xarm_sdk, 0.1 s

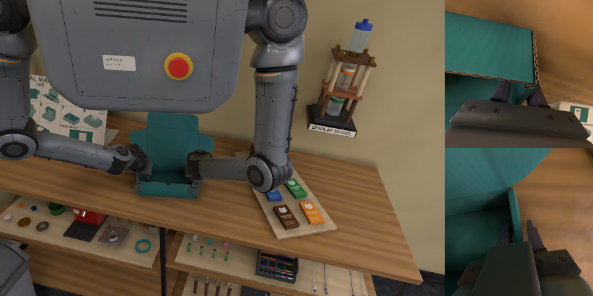R 342 -143 32, 51 -6 -86, -10 -100 1, 34. L 363 82 33, 52 -3 -86, 9 100 2, 34. Base. Camera -571 -55 836, 81 -15 -57, -12 -99 10
right.set_servo_cartesian([341.5, -142.9, 32.3, 179.0, -31.1, -5.0])
right.set_gripper_position(307)
left.set_servo_cartesian([362.8, 81.9, 33.3, 178.8, 31.1, 174.0])
left.set_gripper_position(306)
base.move(0.0, 0.0, 0.0)

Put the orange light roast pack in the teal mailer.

right.set_servo_cartesian([341.5, -142.9, 44.8, 179.0, -31.1, -5.0])
left.set_servo_cartesian([362.8, 81.9, 44.8, 178.8, 31.1, 174.0])
base.move(0.1, -0.1, 0.0)
